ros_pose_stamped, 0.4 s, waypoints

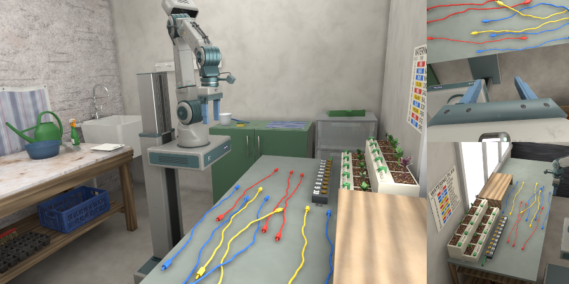R 272 -224 314, -3 0 -100, -5 -100 0, 74. Base. Camera 718 -1150 472, -42 88 -23, 91 42 -6
pose: {position: {x: 0.2715, y: -0.2242, z: 0.3139}, orientation: {x: -1.000, y: 0.027, z: 0.013, w: 0.002}}
gripper: {position: 0.0742}
base: {forward: 0.0000, left: 0.0000, turn_left: 0.000}

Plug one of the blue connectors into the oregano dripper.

pose: {position: {x: 0.2978, y: -0.1994, z: 0.2506}, orientation: {x: -0.968, y: 0.227, z: 0.104, w: 0.023}}
gripper: {position: 0.0239}
base: {forward: 0.0001, left: 0.0000, turn_left: 0.000}
